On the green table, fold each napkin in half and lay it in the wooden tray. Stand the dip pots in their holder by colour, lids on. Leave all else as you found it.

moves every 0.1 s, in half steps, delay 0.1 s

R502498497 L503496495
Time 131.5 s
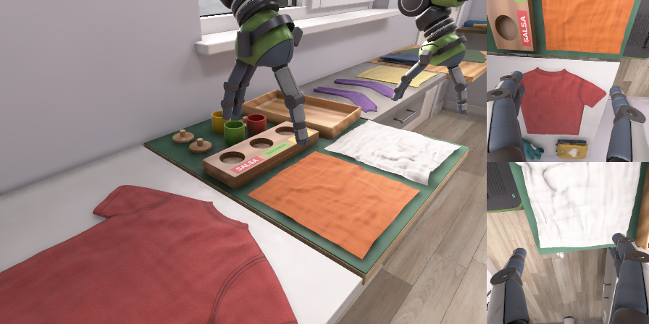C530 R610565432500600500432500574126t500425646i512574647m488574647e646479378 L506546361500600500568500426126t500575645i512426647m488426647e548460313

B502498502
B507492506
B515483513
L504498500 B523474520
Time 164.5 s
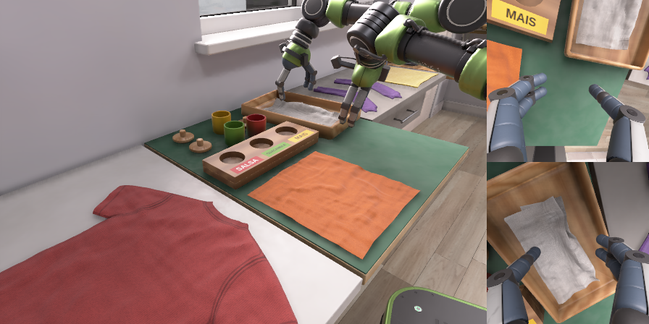C530 R540575492508597523588482545085t500449645i512551647m488551647e623515440 L567572430494597524557483581064t500541646i512460647m488460647e601524328

R508508454488548500500 L487502323480482495500
R510508453487548499500 L487502323480484495500
R509506455486550501500 L486502325480484495500
R509504455487550502500 L488500326480484495500
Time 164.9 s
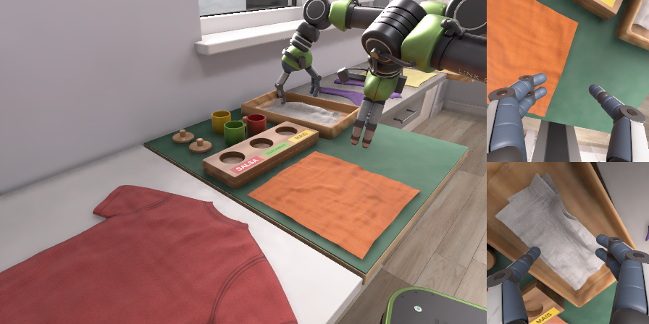C530 R541577485513598514596484522085t500449645i512551647m488551647e625516436 L564572402495599514548490587065t500541646i512460647m488460647e610524312

R509504455487548502500 L488502326480484495500
R509506455488546500500 L488502330480484495500
R507508458488544500500 L488502337481484494500
R508510465491536500500 L491500369484486496500
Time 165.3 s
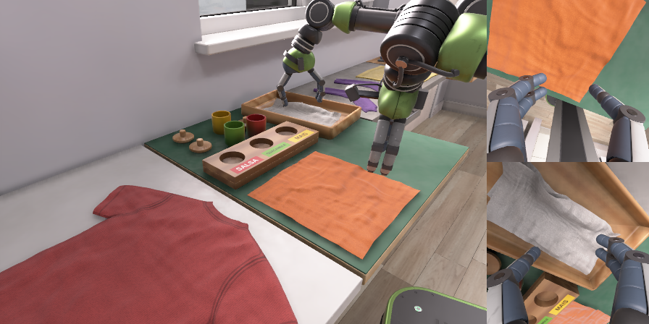C530 R542577477515599503599485497085t500449645i512551647m488551647e627518434 L562572375497600504540498591065t500541646i512460647m488460647e623522304

R505510475493528501500 L495500403488490498500
R503506486 L497500443
L498500471
hold
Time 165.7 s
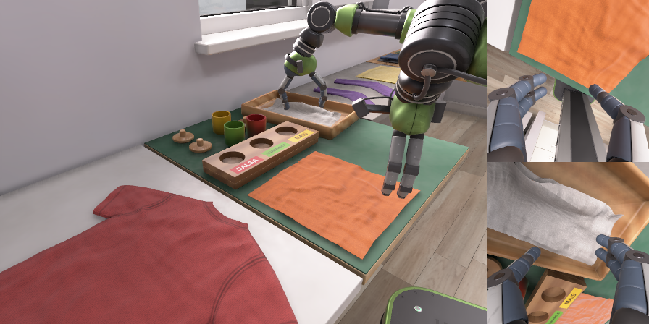C530 R543579473515599497597485483085t500449645i512551647m488551647e628518432 L561572360499600498535503594065t500541646i512460647m488460647e632520305

L500500496498500499500
hold
hold
hold
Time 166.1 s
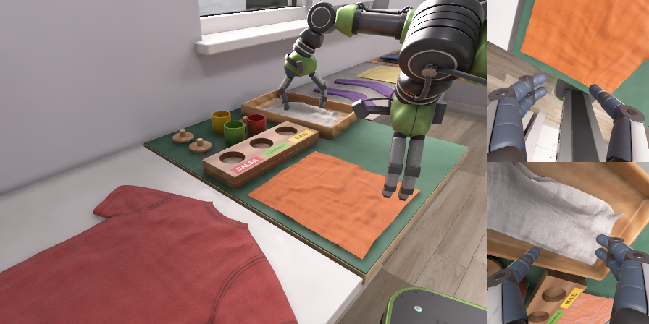C530 R543579473515599497597485482085t500449645i512551647m488551647e628518432 L561572359499600497535503594065t500541646i512460647m488460647e633520306

hold
L502500501
R503500502
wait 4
R501514498
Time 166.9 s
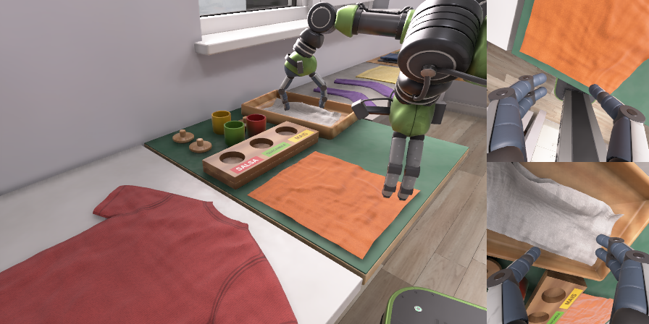C530 R543579474515599497597485482085t500449645i512551647m488551647e629518432 L561572359499600497535503594065t500541646i512460647m488460647e632520306

R499530497
R499542497499500497500
R499542497
R501534498
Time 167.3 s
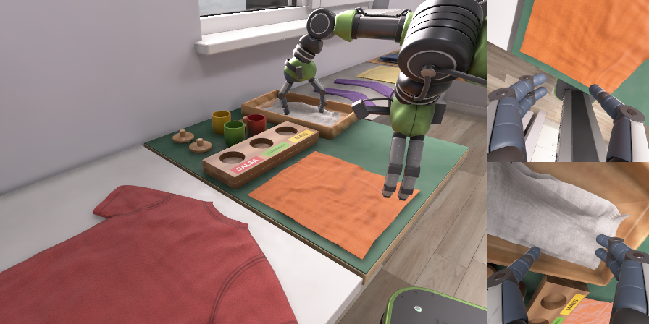C530 R543584473516599497597484482085t500449645i512551647m488551647e628518432 L561572359499600497535503594065t500541646i512460647m488460647e632520306

R501526498
hold
hold
hold
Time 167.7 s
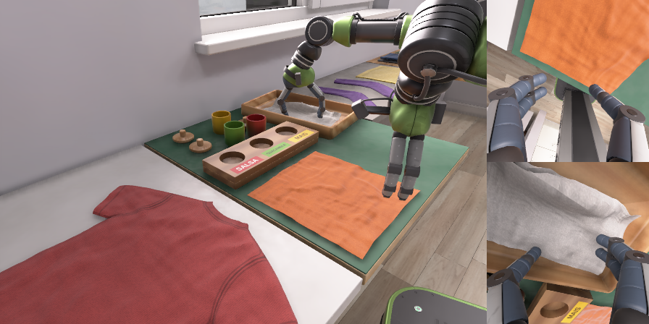C530 R543587473515599497597484482084t500450645i512551647m488551647e627518432 L561572359499600497535503594065t500541646i512460647m488460647e632520306

hold
Rt500498500 L500500500
hold
Rt500497500
R508504502
R512502507
R516500512t500496500
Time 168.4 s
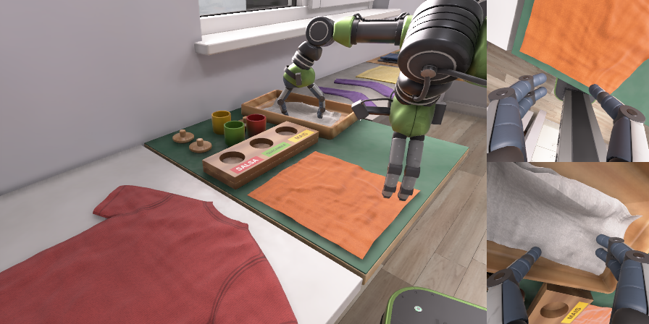C530 R543587473515599497597485482084t500450645i512551647m488551647e627518432 L561572359499600497535503594065t500541646i512460647m488460647e632520306

R515500513
R512500511t500499501
hold
Rt500501501
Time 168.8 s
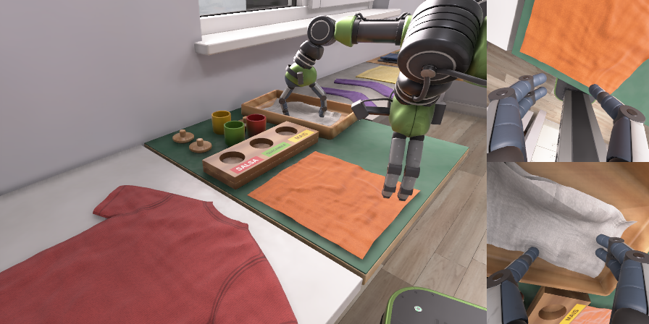C530 R544587475515599497597485483087t500446645i512551647m488551647e628518433 L561572359499600497535503594065t500541646i512460647m488460647e632520306

R504500500t500502500
hold
Rt500503500
hold
Rt500503500
R507500504
R511500509t500503500
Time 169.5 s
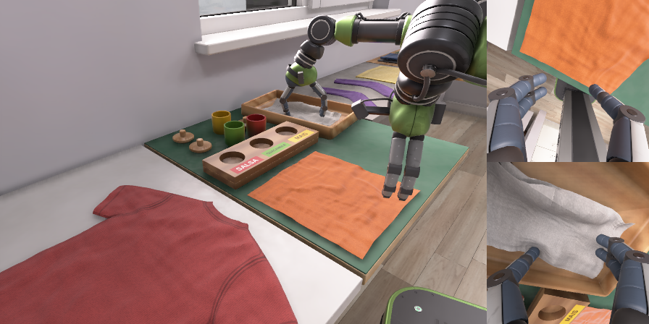C530 R545587476516599497597484482086t500447645i512551647m488551647e628518433 L561572359499600497535503594065t500541646i512460647m488460647e632520306

R514500512
R513500514
R510500510
R508500507
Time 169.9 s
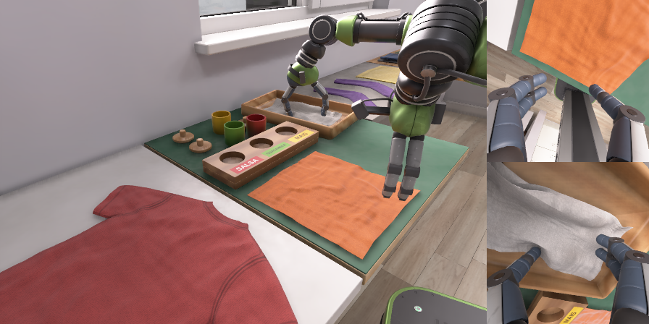C530 R546587477516599497597484482084t500449645i512551647m488551647e629518433 L561572359499600497535503594065t500541646i512460647m488460647e632520306

hold
Rt500500501
hold
hold
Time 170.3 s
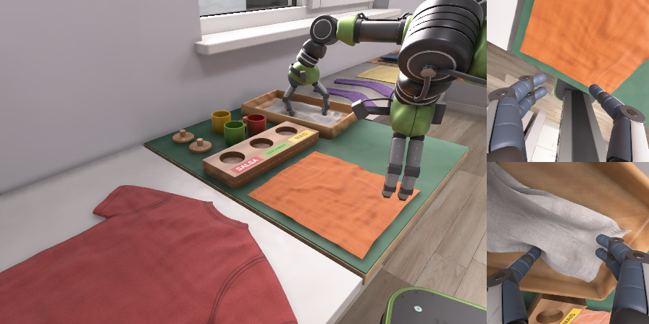C530 R547587478516599497597484482084t500449646i512551647m488551647e629518433 L561572359499600497535503594065t500541646i512460647m488460647e632520306

R505498498t500494500i500505500m500505500
R508496498t500484499i500513499m500513499
R511492497499500497500t500479498i500514499m500514499
R514488496500500496500t500482498
R515486497498500495500t500488498
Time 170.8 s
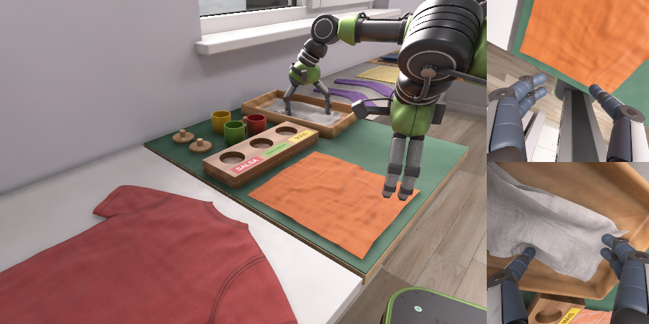C530 R547587478516599497597484482101t500440646i512558647m488558647e630519433 L561572359499600497535503594065t500541646i512460647m488460647e632520306

R519484499498500495500t500499500
R521486507498500495500t500505501m500501500
R523490515499500493500t500507501
R526492524499500493500t500505501
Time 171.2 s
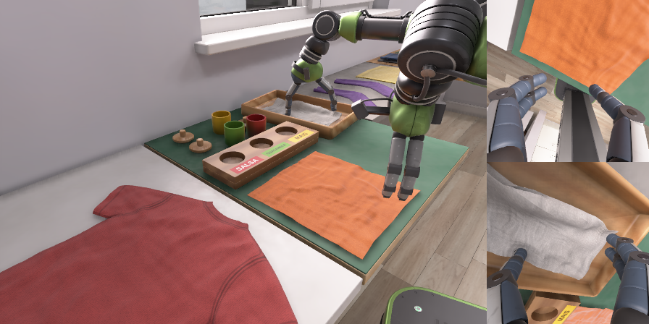C530 R550585478518598496597481483121t500427644i512565646m488565646e631519433 L561572359499600497535503594065t500541646i512460647m488460647e632520306

R526492531499500493500
R528494532499500493500
R528494532
R528496532
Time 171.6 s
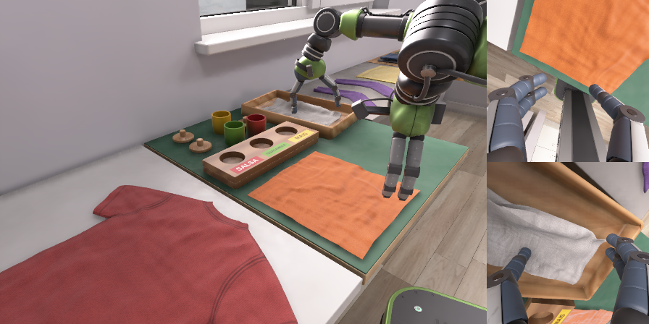C530 R554584482522597496596477483115t500433646i512565646m488566646e631519434 L561572359499600497535503594065t500541646i512460647m488460647e632520306

R528496532
R530496533
R530496533
R531496531
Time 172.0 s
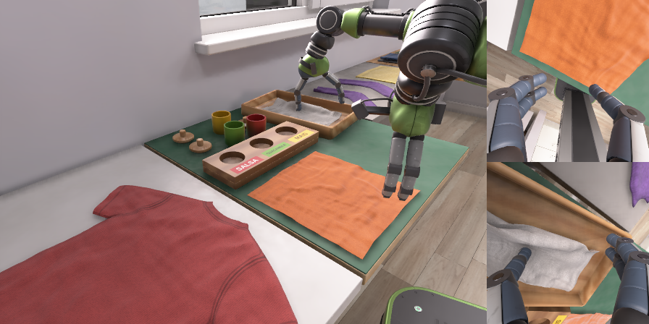C530 R558583487524597496596476483115t500433646i512565646m488566646e632519436 L561572359499600497535503594065t500541646i512460647m488460647e632520306

R529492530
R523480524
R519466520
R514460512
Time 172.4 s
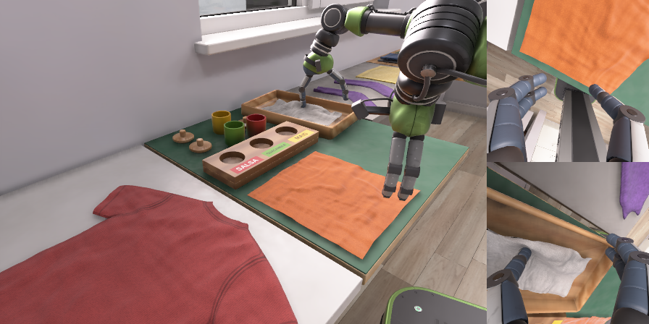C530 R563582492524597496596476483115t500433646i512565646m488566646e633519437 L561572359499600497535503594065t500541646i512460647m488460647e632520306

R509462508
hold
hold
hold
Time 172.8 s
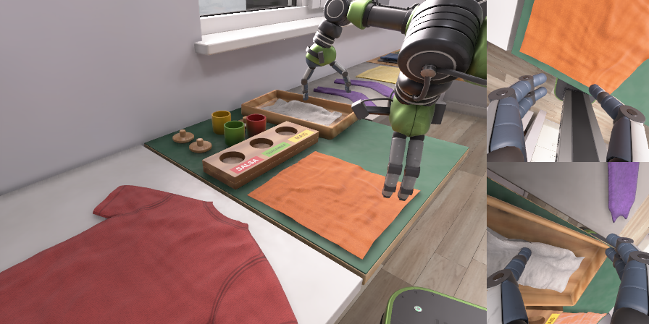C530 R564577494524597496596476483115t500433646i512565646m488566646e634519437 L561572359499600497535503594065t500541646i512460647m488460647e632520306

hold
hold
R500496484498500499500
R500494468
R498494442499502497500
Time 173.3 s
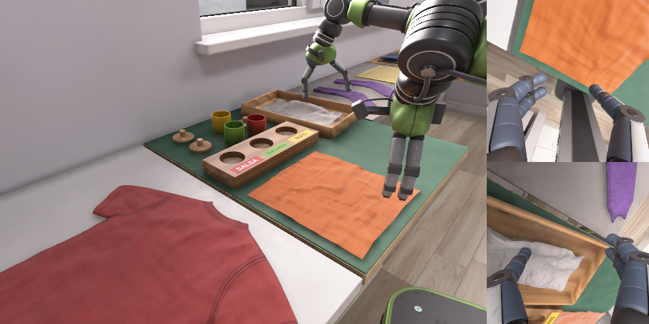C530 R564576494524597496595476483115t500433646i512565646m488566646e634519437 L561572359499600497535503594065t500541646i512460647m488460647e632520306

R496494422
R494492409499500497500
R494494405499500497500
R496498408497500496500
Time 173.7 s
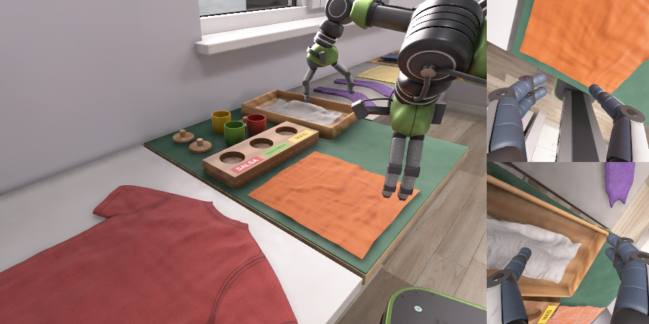C530 R564576486525597495595475482115t500433646i512565646m488566646e636521432 L561572359499600497535503594065t500541646i512460647m488460647e632520306

R498506409
R501514413
R501520416
R502524428500500500500
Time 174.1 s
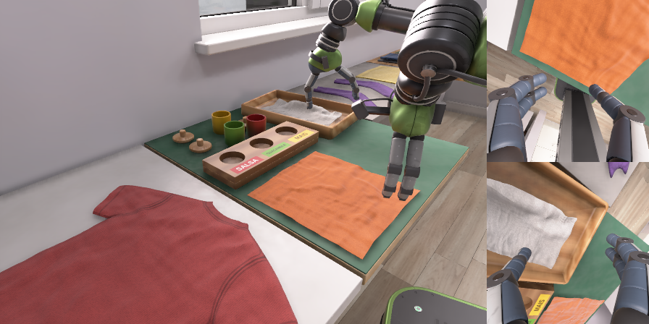C530 R563576470527596495595473482115t500433646i512565646m488566646e640522427 L561572359499600497535503594065t500541646i512460647m488460647e632520306

R501530441
R500534459
R501536478
R500530488
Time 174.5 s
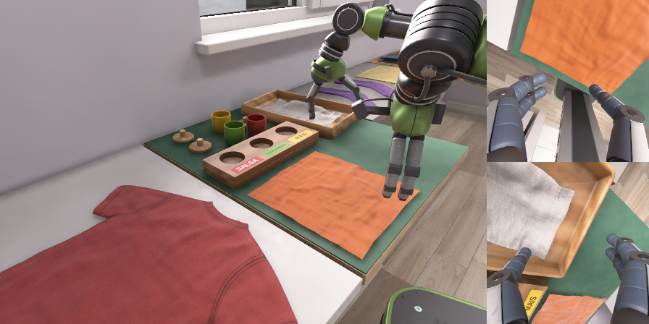C530 R563580459527596495595473482115t500433646i512565646m488566646e643523423 L561572359499600497535503594065t500541646i512460647m488460647e632520306

R502522497
hold
hold
hold
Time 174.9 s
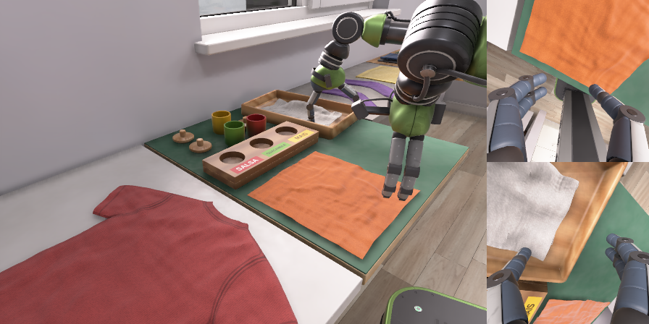C530 R563585458527596495595473482115t500433646i512565646m488566646e643523423 L561572359499600497535503594065t500541646i512460647m488460647e632520306

hold
R503498502
R508498507
R513498514
R517498519
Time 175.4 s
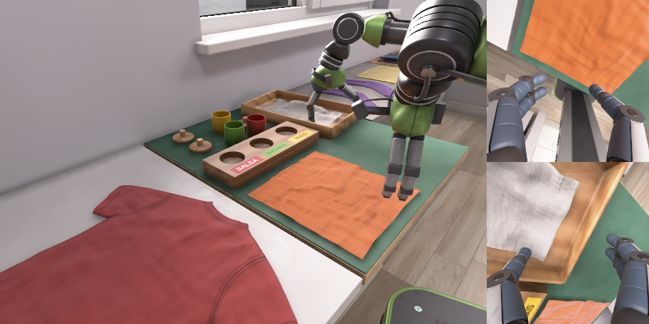C530 R563585458527596495595473482115t500433646i512565646m488566646e644523423 L561572359499600497535503594065t500541646i512460647m488460647e632520306

R519496520
R518494517
R518490517
R518488517
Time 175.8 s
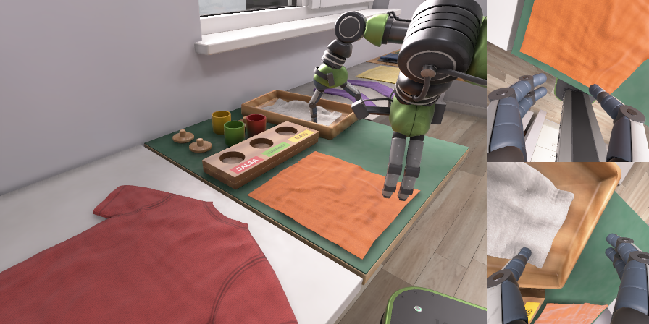C530 R566584462527596495595473482115t500433646i512565646m488566646e645523423 L561572359499600497535503594065t500541646i512460647m488460647e632520306

R520490521
R524492527
R526496531
R528498532
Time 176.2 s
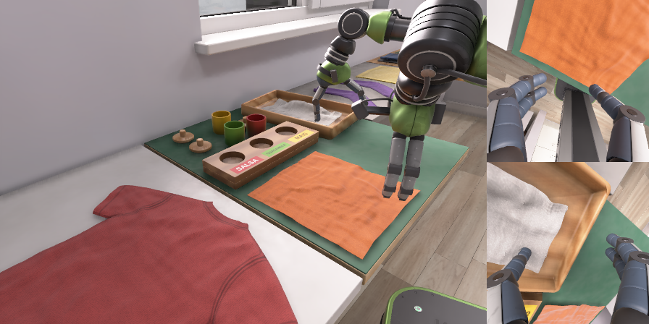C530 R568583465527596494595473482115t500433646i512565646m488566646e646524423 L561572359499600497535503594065t500541646i512460647m488460647e632520306

R528498532
R529498530
R529498530
R531498531
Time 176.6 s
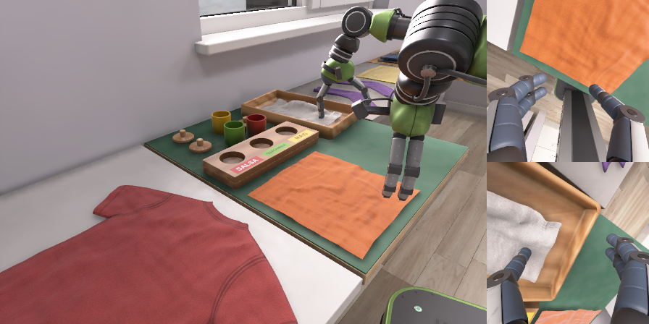C530 R573583470527596494595473482115t500433646i512565646m488566646e647524423 L561572359499600497535503594065t500541646i512460647m488460647e632520306

R531498531
R530498533
R529496530
R527494529
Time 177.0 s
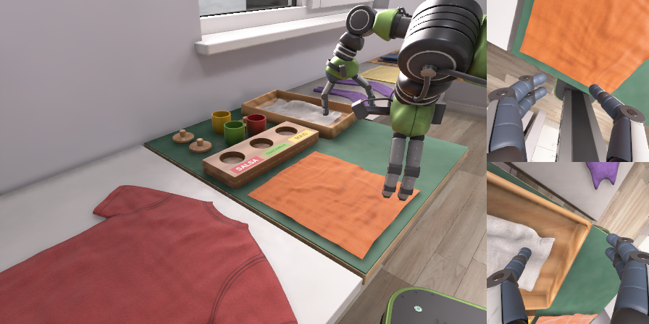C530 R577583475527596494595473482115t500433646i512565646m488566646e648524423 L561572359499600497535503594065t500541646i512460647m488460647e632520306

R523482524
R519468520
R513460514
R508460509
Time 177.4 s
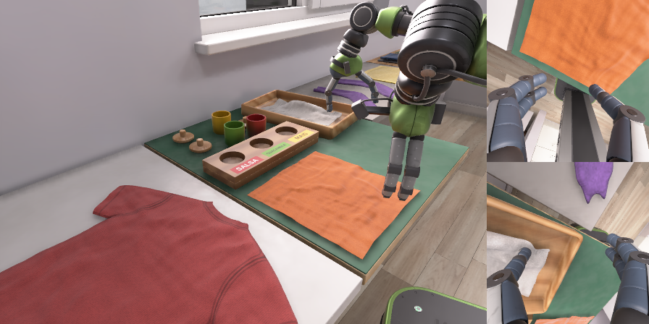C530 R581581479527596494595473482115t500433646i512565646m488566646e649524424 L561572359499600497535503594065t500541646i512460647m488460647e632520306

R507470504
hold
hold
hold
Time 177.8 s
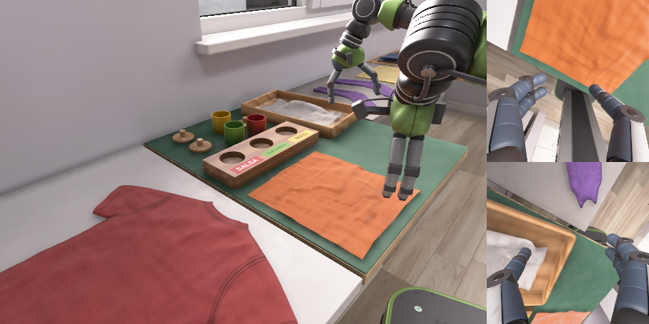C530 R582576480527596495595473482115t500433646i512565646m488566646e649524424 L561572359499600497535503594065t500541646i512460647m488460647e632520306

hold
R493502487501500503500t500496500i500504500m500503500
R485504473502500505500i500505500m500504500
R474508453503500511500
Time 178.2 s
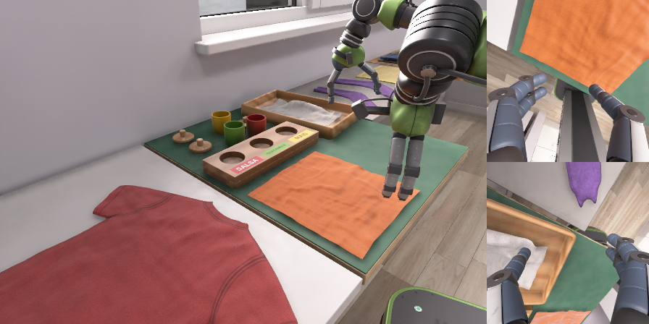C530 R581576480526596495595473482119t500431646i512568646m488568646e649524424 L561572359499600497535503594065t500541646i512460647m488460647e632520306

R464510438504500514500
R458514428505500516500
R454516426504500518500
R454520431502500517500
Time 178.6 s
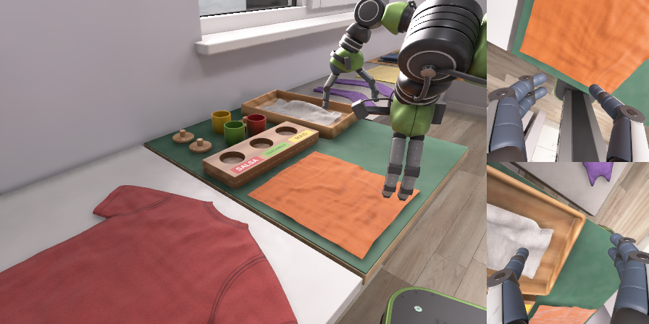C530 R576577471520598497596480482124t500429646i512570646m488570646e652524421 L561572359499600497535503594065t500541646i512460647m488460647e632520306

R455526433503498515500
R459532442501498514500
R466534451502500513500
R477536467
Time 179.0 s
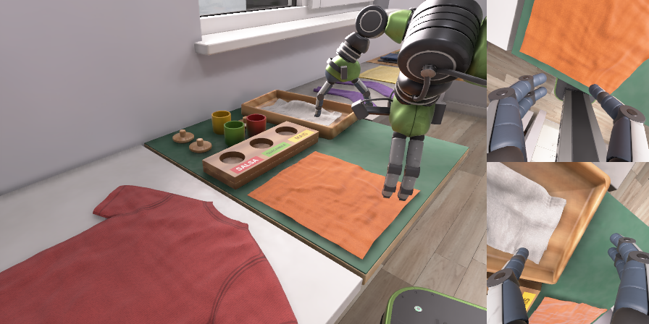C530 R568582461512599498598488482124t500429646i512570646m488570646e655524418 L561572359499600497535503594065t500541646i512460647m488460647e632520306

R487536479
R494528490
R499520497
R500510500
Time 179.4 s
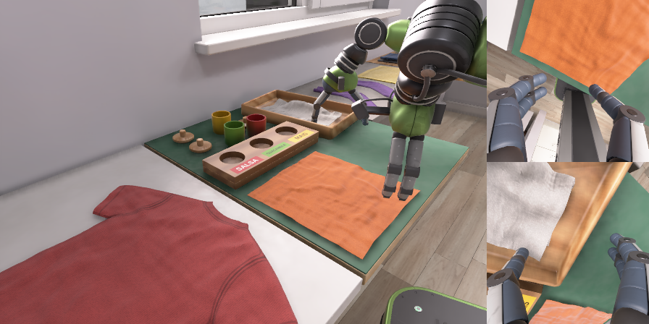C530 R566587457509600499598491482124t500429646i512570646m488570646e655524417 L561572359499600497535503594065t500541646i512460647m488460647e632520306

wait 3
Rt500499500
hold
R503502499
hold
hold
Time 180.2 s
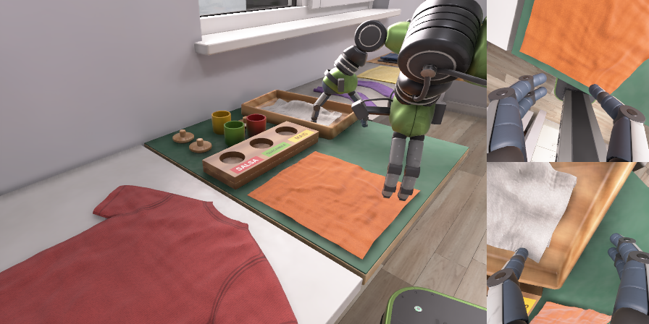C530 R566588457508600499598492482125t500428645i512570646m488570646e656524417 L561572359499600497535503594065t500541646i512460647m488460647e632520306

R501502498
Rt500501500
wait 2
R505500503
R508500507
R514500512
R518500517
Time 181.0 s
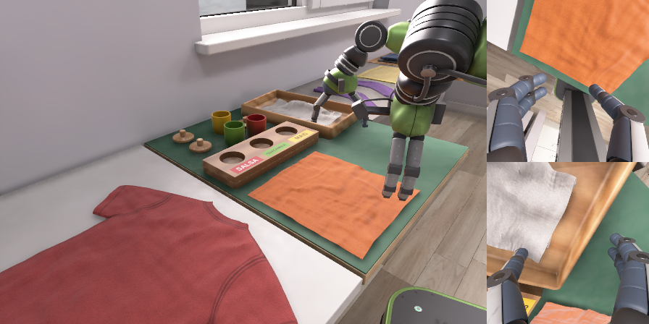C530 R566588458508600499598492482125t500428645i512570646m488570646e656524417 L561572359499600497535503594065t500541646i512460647m488460647e632520306

R520498521t500502501
R520496521
R519492520
R515488518
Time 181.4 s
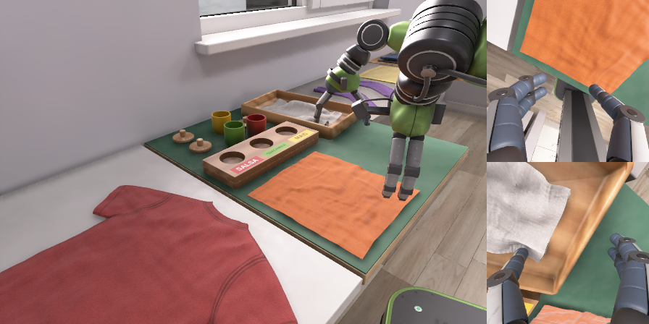C530 R568588461508600498598492482124t500429645i512570646m488570646e657525417 L561572359499600497535503594065t500541646i512460647m488460647e632520306

R519490520
R522492526t500499500
R527496529
R530498533
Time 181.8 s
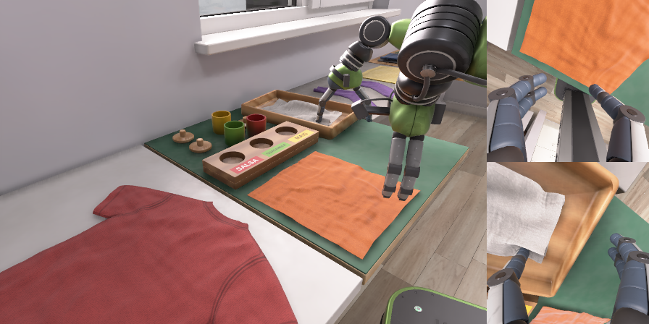C530 R571587464509600498598491482123t500430646i512570646m488570646e657525417 L561572359499600497535503594065t500541646i512460647m488460647e632520306

R531498531
R530498533
R530498533
R530498533
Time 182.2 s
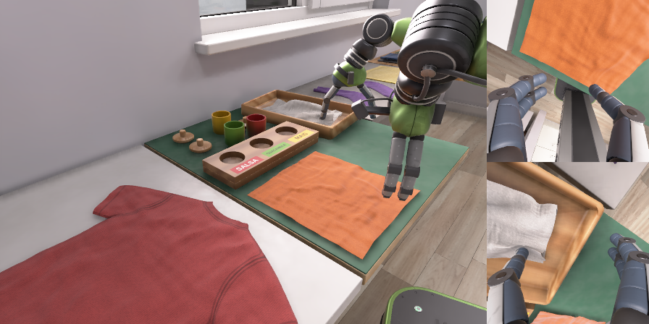C530 R575587469509600498598491482124t500429646i512570646m488570646e658525416 L561572359499600497535503594065t500541646i512460647m488460647e632520306

R530498533
R531496531
R530494533
R529492530
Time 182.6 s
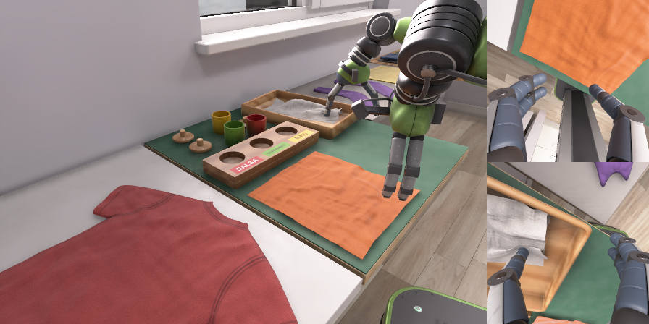C530 R580586474509600498598491482124t500429646i512570646m488570646e658525416 L561572359499600497535503594065t500541646i512460647m488460647e632520306

R523478524
R517464519
R512456511
R509458508
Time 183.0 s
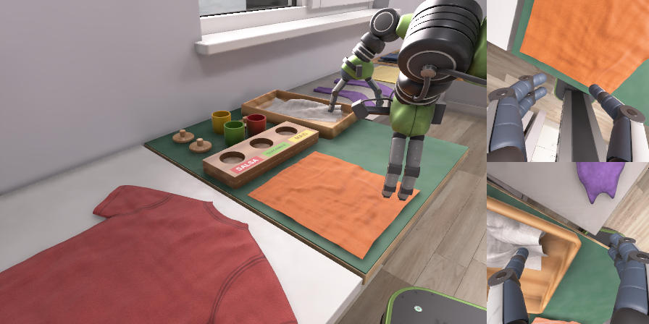C530 R584584479509600498598491482124t500429646i512570646m488570646e658525416 L561572359499600497535503594065t500541646i512460647m488460647e632520306

R507470504
hold
hold
hold
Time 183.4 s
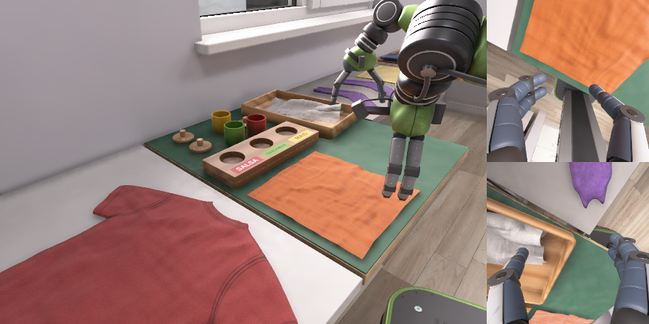C530 R585579480509600499598491482124t500429646i512570646m488570646e658525416 L561572359499600497535503594065t500541646i512460647m488460647e632520306

hold
R491500488
R480502475501500503500
R466508458
R456512448500498504500
